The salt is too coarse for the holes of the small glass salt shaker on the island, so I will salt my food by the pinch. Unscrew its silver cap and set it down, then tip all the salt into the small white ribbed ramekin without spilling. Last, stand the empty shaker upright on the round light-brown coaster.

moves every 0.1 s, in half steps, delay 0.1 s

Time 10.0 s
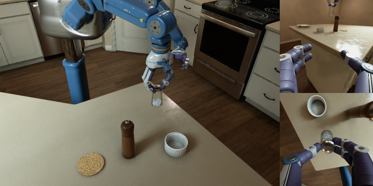C537 R520621424501600500405501468024t500481644i512521646m488523646e452552477 L555661530475510404403500525064t500541646i512460647m488460647e518591610

R517522578498506502500
R528530603498508502500
R532534614500510500500
R535536619500514500500
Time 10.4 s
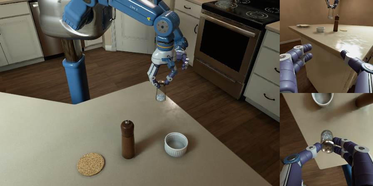C537 R527627443500600499404499472024t500481644i512521646m488523646e454546483 L555661530475510404403500525064t500541646i512460647m488460647e518591610

R537536619500516502500
R540538621500518502500
R542538624502520502500
R542534622502520500500
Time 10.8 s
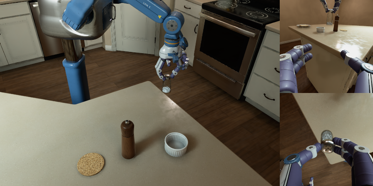C537 R537635468498600498401498484024t500481644i512521646m488523646e463541496 L555661530475510404403500525064t500541646i512460647m488460647e518591610

R542532622502520500500
R542528622502518502500
R543526626502516502500
R542520622502512500500
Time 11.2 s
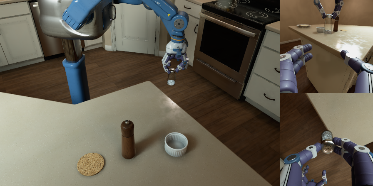C537 R546642492496600499400496497024t500481644i512521646m488523646e475542514 L555661530475510404403500525064t500541646i512460647m488460647e518591610

R535512609
R527506588
R518500562
R509496535
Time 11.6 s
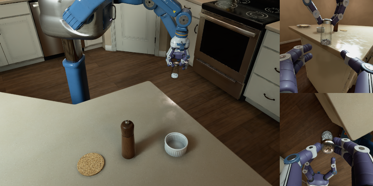C537 R552644510496600499400496499024t500481644i512521646m488523646e481544528 L556661530475510404403500525064t500541646i512460647m488460647e518591610

R501496516
hold
Rt500530484i500473488m500472488
R496496503
hold
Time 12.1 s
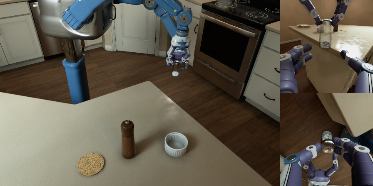C537 R553644512497600499400497499024t500481644i512521646m488523646e481544529 L555661530475510404403500525064t500541646i512460647m488460647e518591610

hold
R496496501
hold
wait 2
L489494486t500495500i500505500m500505500
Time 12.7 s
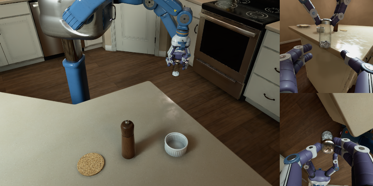C537 R553644512497600500400497499024t500481644i512521646m488523646e481544529 L555661530475510404403500525064t500541646i512460647m488460647e518591610

L486494470
L481494453t500495500i500505500m500505500
L480492447t500495500i500505500m500505500
L478492447t500495500i500505500m500505500
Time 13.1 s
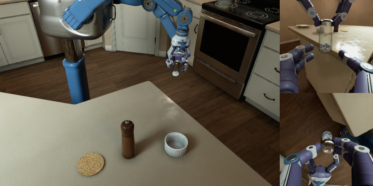C537 R553644512497600500400497499024t500481644i512521646m488523646e481544529 L554660521475510404403500525053t500535646i512465647m488465647e515594605

R496496503 L480494459t500495500i500505500m500505500
L483496473t500495500i500506500m500506500
L487494484498498500500t500494500i500506500m500506500
L487494494t500494500i500506500m500506500
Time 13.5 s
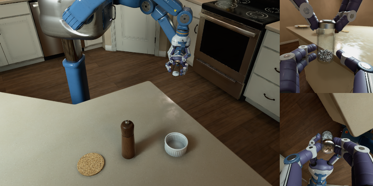C537 R553644512497600500400497499024t500481644i512521646m488523646e481544529 L553660514476510404403500525040t500529646i512472647m488472647e513596602

Lt500494500i500506500m500506500
Lt500499500i500506500m500501500
Lt500487496i500510497m500511497
Lt500474489i500519493m500521493
